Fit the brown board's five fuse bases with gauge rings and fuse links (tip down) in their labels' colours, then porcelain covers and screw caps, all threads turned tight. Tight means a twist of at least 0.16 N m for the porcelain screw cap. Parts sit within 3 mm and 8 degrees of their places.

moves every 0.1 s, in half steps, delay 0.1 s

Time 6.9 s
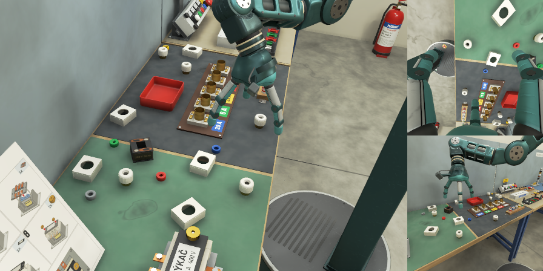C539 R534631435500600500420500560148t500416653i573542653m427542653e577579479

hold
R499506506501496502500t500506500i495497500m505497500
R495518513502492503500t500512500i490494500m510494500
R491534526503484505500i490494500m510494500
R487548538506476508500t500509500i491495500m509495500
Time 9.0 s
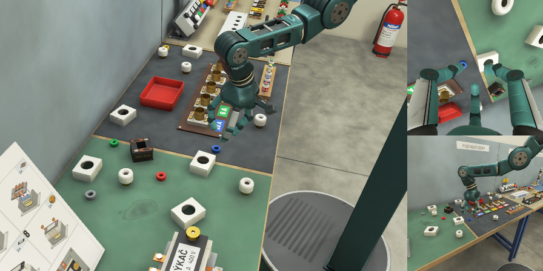C539 R526662458477597489416475451042t500468652i524514652m476514652e581584485

R499508503501462504500t500502500i499499500m501499500
R497506502499462503500t500504501
R497506502499462503500
R498506501502464503500t500506498i493496497m507496497
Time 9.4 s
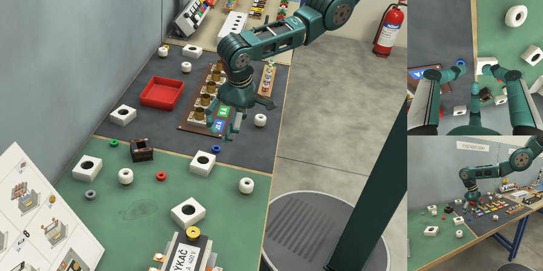C539 R526664458479596482435473429036t500472653i522513652m478513652e582585485

R501506502502464503500t500501500i501501501m499501501
R498504501502464503500i502501501m498501501
R498502501502464503500
R498502501502462503500
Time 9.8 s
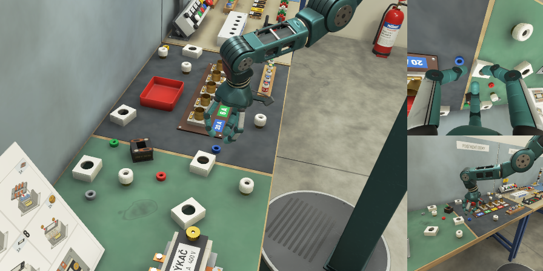C539 R526665458483596478457473414036t500473653i522513653m478513653e584586485

R498502501504462502500
R498502501504464502500
R498502501504464502500
R499500503504464502500
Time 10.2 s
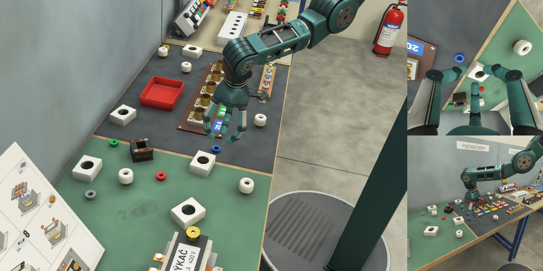C539 R525666459488596477484475405037t500473653i523513653m477513653e585587485

R499500503506464501500
R499500503506464501500
R498500501507464503500
R498500504507462503500
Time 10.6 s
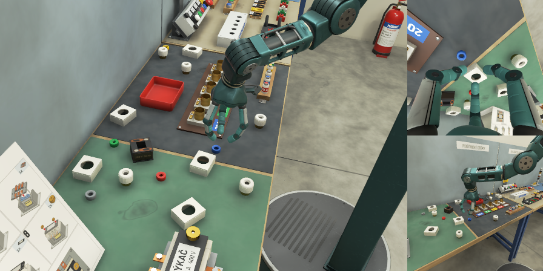C539 R525666459493597478511479403037t500473653i523513653m477513653e587588486

R498500504506464501500
R498500504507464503500
R498500504507464503500
R498500504507464503500
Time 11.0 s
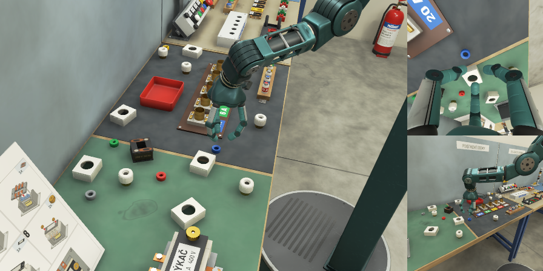C539 R525666460498598482539484409037t500473653i523513653m477513653e588589486

R496500505507464503500
R498502504508464502500
R496502505509464503500
R496504505509464503500
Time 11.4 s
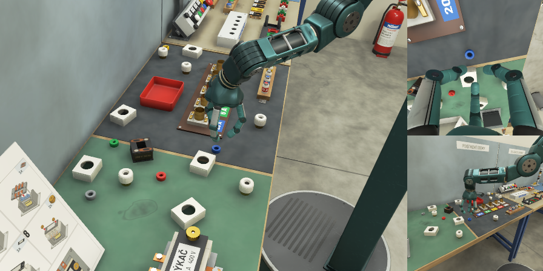C539 R524666461500599488562490423037t500473653i523513653m477513653e590590487

R496504505507464503500
R496506505507464503500
R499508506507464503500
R499510506508464502500
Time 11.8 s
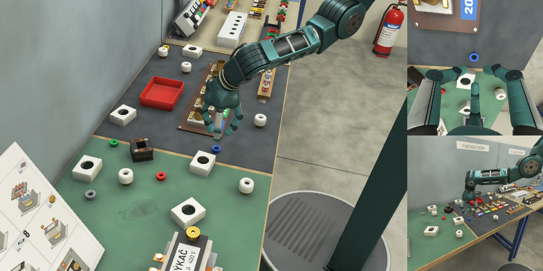C539 R524667463501600494582495442037t500473653i523513653m477513653e592591488

R498508504507474503500
hold
hold
hold
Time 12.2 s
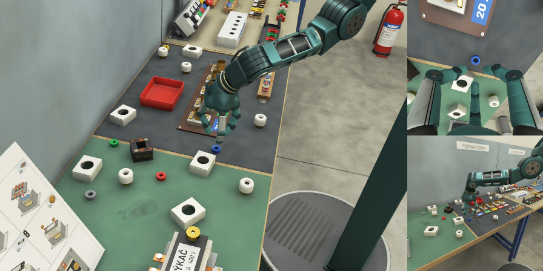C539 R523668463501600497588498452037t500473653i523513653m477513653e593592488

R500502500500496500500
R501508502501484502500
R504516502503472501500
R504518502503472501500
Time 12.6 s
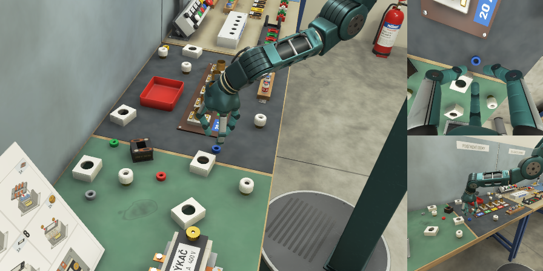C539 R524670463501600498593499463037t500473653i523513653m477513653e594592489

R504516502503476501500
R504512502501482502500
R501508502501490502500
R500504500500496500500
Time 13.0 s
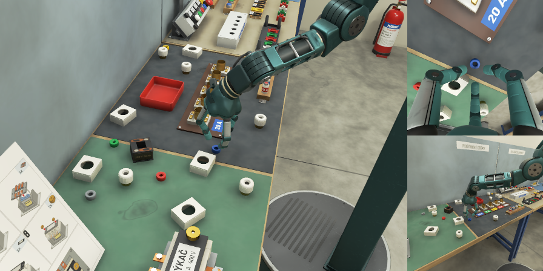C539 R524673464500600500597500476037t500473653i523513653m477513653e595593490

hold
hold
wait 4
R498506508
R497514514
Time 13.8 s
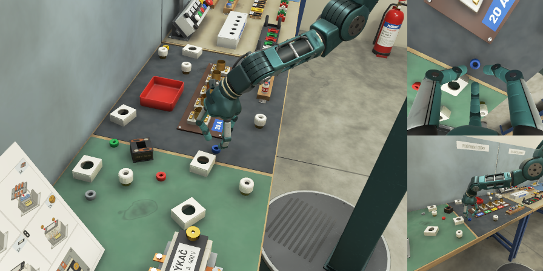C539 R524674464500600500597500476037t500473653i523513653m477513653e595593490

R497524509
R498532504
R500532500
R499526498
